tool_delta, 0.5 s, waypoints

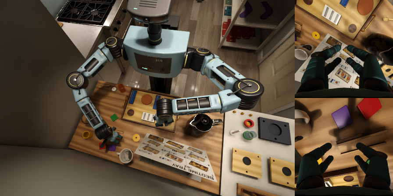R -311 961 124, 1 100 1, -86 0 52, 57, tips 19 -36 131, 19 37 132, -19 36 131, -19 -36 131. L 22 755 179, 0 100 0, 96 0 26, 13, tips 19 15 131, 19 -14 131, -19 -14 131, -19 14 131. Base. Camera 1035, -8 92 39, 100 9 0

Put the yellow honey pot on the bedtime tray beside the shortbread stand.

R598696483500501526501t500499500i500500500m500501500r500499500 L500499500500500500501t500499500i500499500m500500500r500500500 B500500500
